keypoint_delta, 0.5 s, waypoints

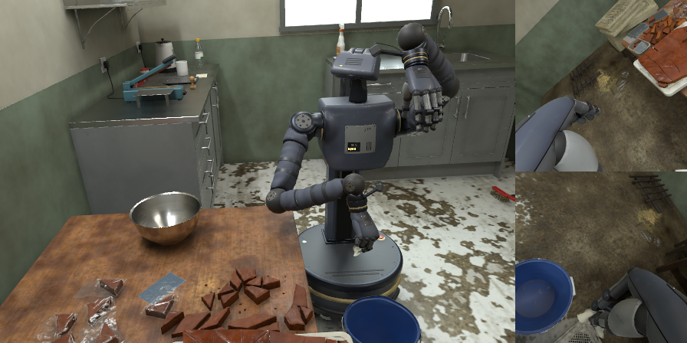R 320 799 1099, -12 97 22, 42 25 -87, 0, tips 14 41 126, 26 47 125, 6 49 126, -10 43 56, -22 42 51. L 391 324 988, 0 100 0, -2 0 100, 96, tips 15 12 123, 21 -106 124, 4 -106 125, -13 -107 122, -28 -104 102. Camera 1433, -2 42 91, 100 5 0

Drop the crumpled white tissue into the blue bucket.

R586579515485494513488497515t505539480i492484492m497481488r500500500l500500500 L500500500
